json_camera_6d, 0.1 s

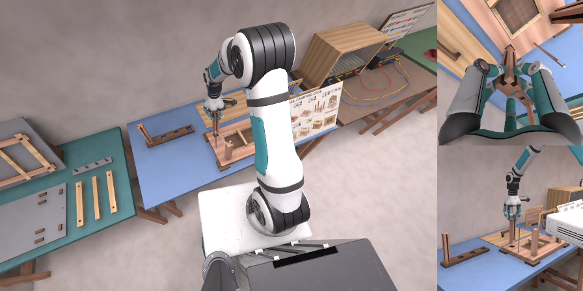R -20 -163 917, 0 50 87, -91 35 -20, 22, tips 0 -23 145, 19 -6 144, 9 14 144, -8 15 143, -19 -6 144. Base. Camera 937, 0 -50 -87
{"arm": {"position": [-0.020, -0.163, 0.917], "rotation": [0.405, 0.792, -0.457, -0.914, 0.352, -0.201], "gripper": 0.022, "thumb": [0.000, -0.023, 0.145], "index": [0.019, -0.006, 0.144], "middle": [0.009, 0.014, 0.144], "ring": [-0.008, 0.015, 0.143], "little": [-0.019, -0.006, 0.144]}, "base": [0.000, 0.000, 0.000]}

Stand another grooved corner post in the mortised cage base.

{"arm": {"position": [-0.021, -0.160, 0.924], "rotation": [0.389, 0.802, -0.454, -0.921, 0.340, -0.190], "gripper": 0.008, "thumb": [0.000, 0.002, 0.129], "index": [-0.008, -0.004, 0.126], "middle": [0.013, -0.005, 0.136], "ring": [-0.013, -0.005, 0.135], "little": [0.010, -0.001, 0.124]}, "base": [0.000, 0.000, 0.000]}
